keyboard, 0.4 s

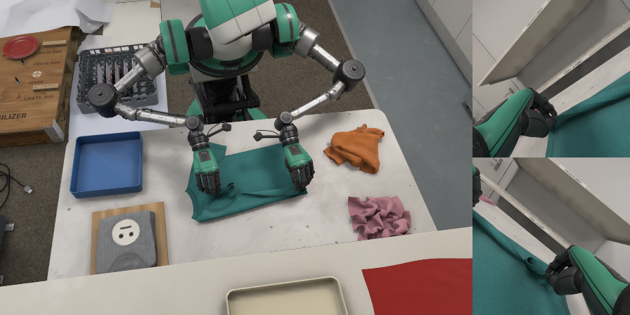R -49 1053 540, 16 85 -51, 25 -53 -81, 0, tips 15 47 122, 20 58 126, 3 55 125, -12 51 122, -28 53 109. L 220 1056 557, 17 79 -58, -23 61 76, 0, tips 16 -47 122, 21 -59 126, 4 -54 125, -12 -52 122, -28 -53 109. Base. Camera 1093, 1 85 53, 100 -2 0

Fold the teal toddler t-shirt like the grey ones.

-
